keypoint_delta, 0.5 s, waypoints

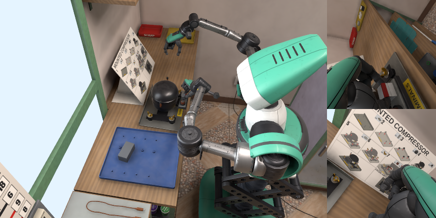R 52 810 1201, 1 100 -1, -99 1 13, 30, tips 15 16 125, 15 78 125, 6 44 74, -10 40 66, -21 39 59. L 120 946 995, -48 87 9, -16 1 -99, 11, tips 13 -28 124, 15 -64 125, 6 -45 63, -10 -43 56, -22 -42 51. Base. Camera 1848, 0 73 69, 100 0 0

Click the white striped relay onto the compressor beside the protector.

R500500499505500500496500501t500500500i500500500m500500500r500500500l501500500 L499501500499499496500499505t500504500i500497501m500500501r500501500l501501501 B500500500
